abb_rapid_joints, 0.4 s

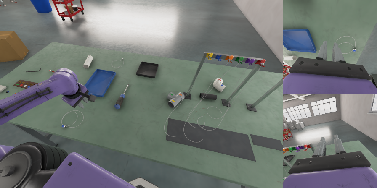R joints 76 77 111 104 -150 -21 -113, 676 -366 355, 98 18 0, 18 -98 0, 30. L joints 100 115 78 137 -76 -103 141, 334 455 99, 18 18 -97, -98 9 -17, 22. Torso joints 753. Base. Head 25 50. Camera 120 33 615, 58 27 -77, 42 -91 0
T_ROB_R: MoveAbsJ [76.2,77.3,111.3,104.1,-149.5,-20.6,-112.6], vmax, fine, tool0;
T_ROB_R: g_MoveTo 29.5;
T_ROB_L: MoveAbsJ [99.7,115.0,78.4,137.4,-76.1,-103.1,141.3], vmax, fine, tool0;
T_ROB_L: g_MoveTo 21.5;
Set_torso [753.1];
Set_base [0.0,0.0,0.0];
Set_head [25.0,49.9];

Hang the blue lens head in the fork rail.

T_ROB_R: MoveAbsJ [76.2,77.3,111.3,104.1,-149.5,-20.6,-112.5], vmax, fine, tool0;
T_ROB_L: MoveAbsJ [96.7,131.3,79.3,132.2,-67.4,-104.6,135.4], vmax, fine, tool0;
